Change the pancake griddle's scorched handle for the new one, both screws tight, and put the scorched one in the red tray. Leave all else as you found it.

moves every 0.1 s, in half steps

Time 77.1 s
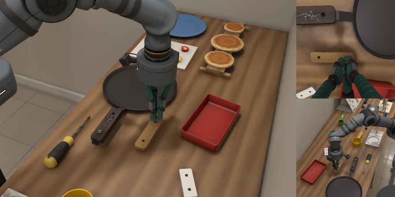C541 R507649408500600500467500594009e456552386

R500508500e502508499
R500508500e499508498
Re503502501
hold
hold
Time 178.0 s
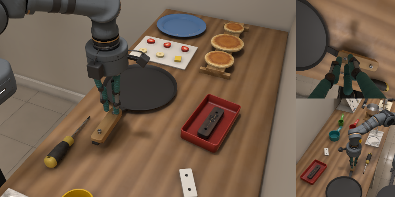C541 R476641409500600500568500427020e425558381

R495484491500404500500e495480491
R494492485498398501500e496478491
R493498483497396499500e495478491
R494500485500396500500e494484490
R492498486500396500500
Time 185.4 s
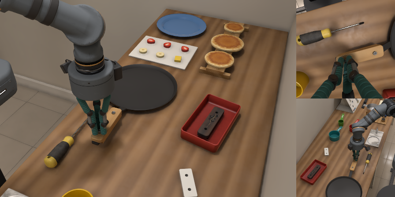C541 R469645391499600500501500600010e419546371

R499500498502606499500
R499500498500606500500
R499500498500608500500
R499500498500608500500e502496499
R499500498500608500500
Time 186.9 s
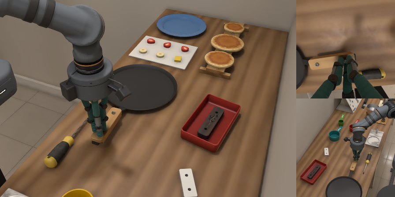C541 R469645391500600500521500402010e417550372

hold
hold
R499500498500498500510
R499500498500498500507
hold
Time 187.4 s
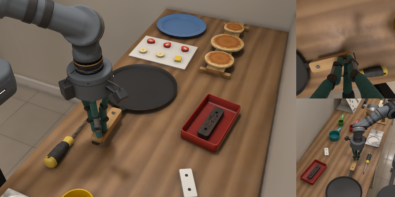C541 R469645390500600500512500401017e417550372

R501500502
R501500502500492500500
R501500502500454500500
R500500500500414500500
R500500500500396500500
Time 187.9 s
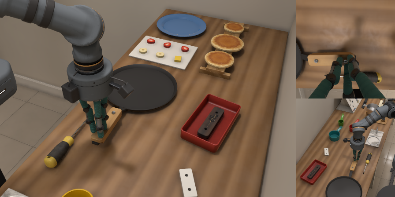C541 R469645390500600500535500406017e418549371

R500500500498392501500
R500498500497392499500
R500500500500392500500
R500500500500392500500
R500500500500392500500
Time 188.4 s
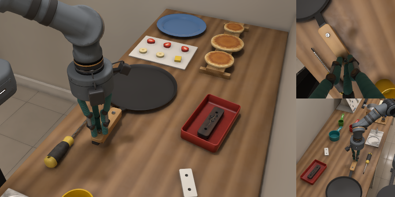C541 R469645390500600500599500490017e420545371

R500500500500392500500
R500500500499392498500
R500500500497392499500
R500500500498392501500
R501500502498392501500e503498501
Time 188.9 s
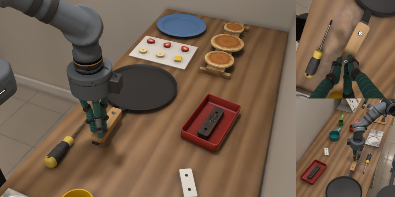C541 R469645390500600500561500580017e422542371

R500500500500392500500
R498500501500392500500
R500500500500392500500
R502500499498392501500
R500500500498392501500
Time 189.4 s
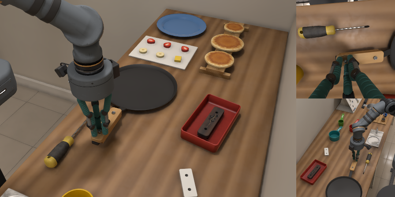C541 R469645390500600500464500593017e423540371

R500500500500392500500
R500500500499392498500
R500500500499392498500e503498501
R500500500498392501500
R500500500498392501500
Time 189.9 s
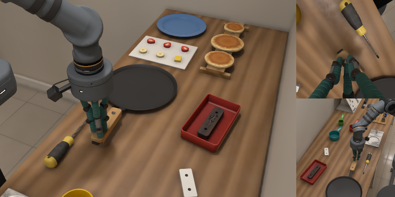C541 R469645390500600500402500518017e424538371

R500500500498392501500
R500500500499392498500
R500500500499392498500
R500500500498392501500e498500501
R500500500498392501500
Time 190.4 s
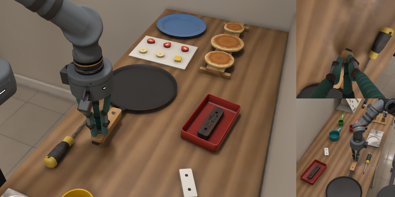C541 R469645390500600500426500433017e425536371

R500500500500392500500
R500500500499398498500
R500500500499436498500
hold
hold
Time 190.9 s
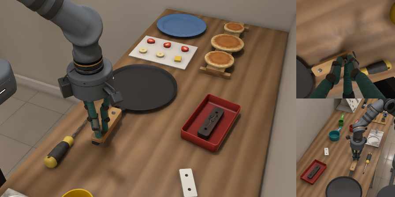C541 R469645390500600500496500400017e426535371

hold
R500502500498500501490
hold
R500500500500500500500
hold
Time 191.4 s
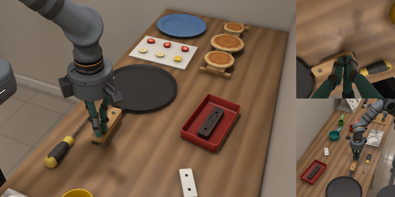C541 R469646390500600500496500400011e426535371

hold
hold
R500500500500500500496
hold
R500500500500524500500
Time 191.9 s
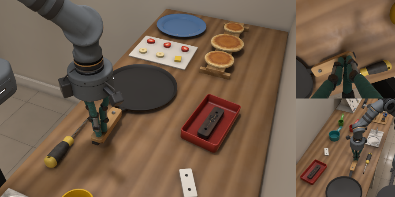C541 R469646390500600500494500400010e426535371

R500500500501566502500
R500500500501596502500
R500500500500606500500
R500498500502606499500e492506497
R500498500502606499500
